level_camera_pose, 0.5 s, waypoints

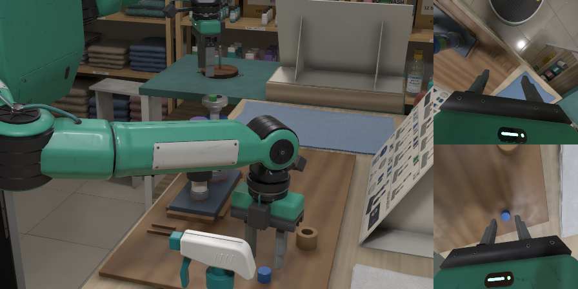R 86 559 846, 0 100 0, 89 0 -45, 40. L -24 386 1408, 0 100 0, -24 0 97, 72. Base. Camera 619, 0 39 92, 100 -1 0
R521640461500600500589500455040 L494596602500600500476500597072 B500500500

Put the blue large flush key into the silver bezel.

R522646462500600500589500455040
